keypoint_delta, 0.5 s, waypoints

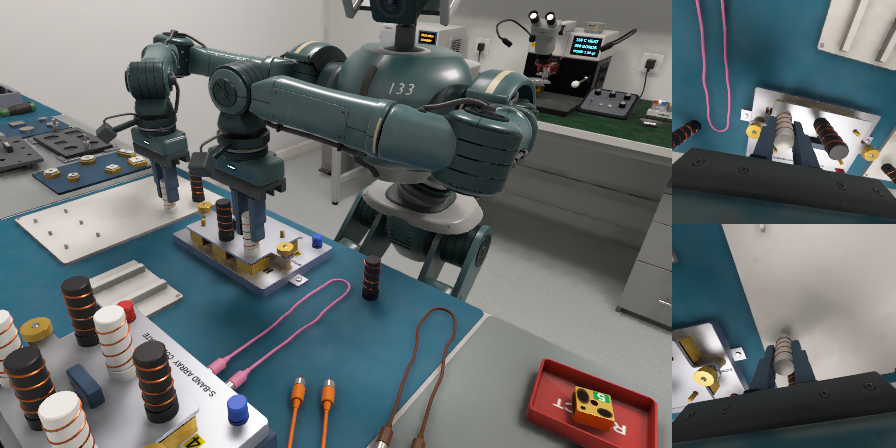R -309 384 792, 0 100 1, -76 -1 65, 22. L -119 347 598, 0 100 0, -76 0 65, 22. Base. Camera 430, 1 49 87, 100 -3 0

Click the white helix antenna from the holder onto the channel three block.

R500500500484499514517499486 L500497500485500513515500487 B500500500
